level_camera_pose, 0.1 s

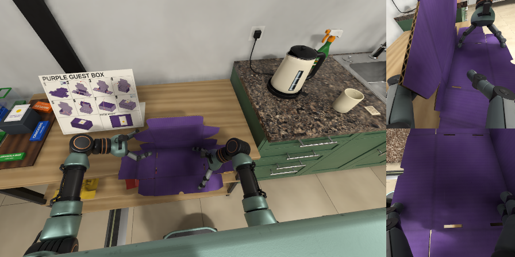R 18 723 302, -64 77 -1, -8 -6 99, 126, tips 0 -91 135, 12 90 136, -12 89 136. L -195 612 358, 81 50 32, 22 25 -94, 58, tips 0 39 145, 12 -35 146, -12 -38 146. Base. Head -7 54. Camera 1532, 0 81 59, 100 0 0
R504681325436577499492494599126t500500500i500500500m500500500 L451653340581550532522525406058t500500500i500500500m500500500 B500500500 E500500

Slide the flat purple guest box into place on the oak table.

R505683324436577495492499600126t500489493m500496503 L452652348581550532535503406058i500500501
